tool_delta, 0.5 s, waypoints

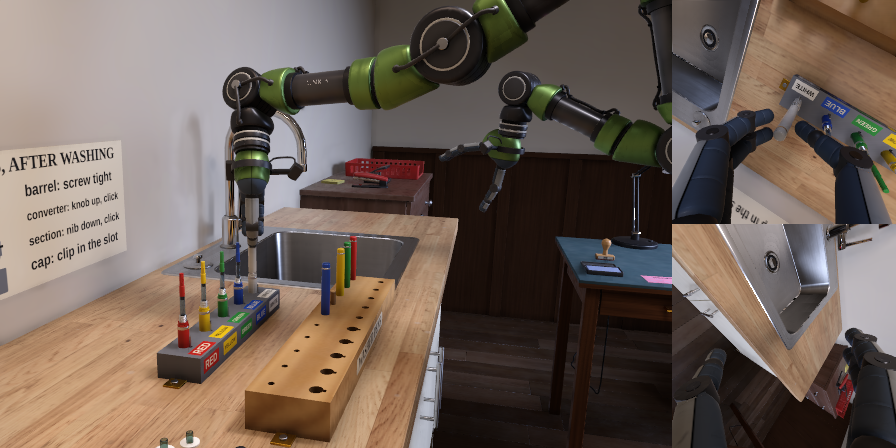R 304 164 1342, -56 70 44, -54 -72 44, 126, tips 0 -75 146, 12 74 147, -12 74 147. L -140 221 990, -4 96 27, 12 27 -95, 23, tips 0 21 145, 12 -19 146, -12 -19 146. Base. Camera 365, 0 20 98, 100 -2 0

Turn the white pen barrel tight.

R500500500500500500500i500500500m500500500 L504497501500459353501t500501500i500500500m500500500 B500500500
